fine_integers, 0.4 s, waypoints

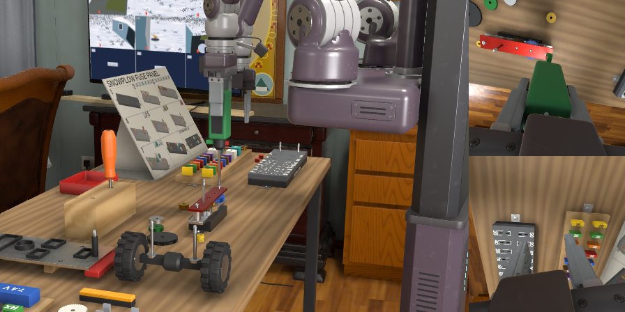R 393 -170 185, 0 0 -100, 91 41 1, 46. L 336 35 238, 0 1 -100, 16 -99 -1, 46. Base. Camera -306 1345 461, 41 -89 -22, -91 -42 2
39306,-17021,18520,16994,26409,82,4577,33589,3454,23840,-31243,-2559,63,4618,0,0,0

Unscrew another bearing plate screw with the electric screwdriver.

39332,-17006,18514,17029,26375,119,4577,33576,3481,23361,-31289,-2694,123,3595,44,17,-2
